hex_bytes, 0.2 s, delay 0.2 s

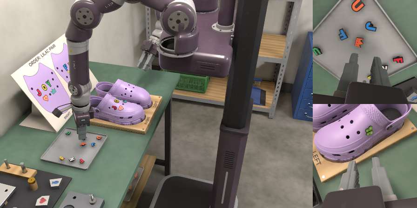R -77 762 1375, -47 71 -53, -79 -7 61, 24. L -302 821 954, -13 99 1, 36 6 -93, 23. Base. Camera 903, -1 58 81, 100 1 0

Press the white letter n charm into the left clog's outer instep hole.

800804803800800800BE97A28468447D283179AC15800800800
